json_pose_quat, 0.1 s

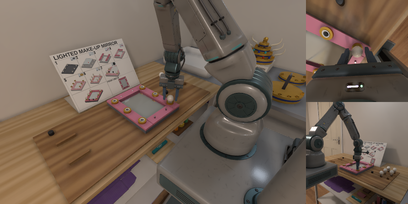R 381 -162 71, 1 0 -100, -88 -48 -1, 48. Base. Camera 19 410 534, 52 -62 -59, -77 -64 0
{"arm": {"position": [0.381, -0.162, 0.071], "rotation": [0.002, -0.860, 0.510, -0.004], "gripper": 0.048}, "base": [0.000, 0.000, 0.000]}

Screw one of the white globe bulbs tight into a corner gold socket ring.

{"arm": {"position": [0.381, -0.162, 0.072], "rotation": [0.003, -0.860, 0.511, -0.002], "gripper": 0.053}}
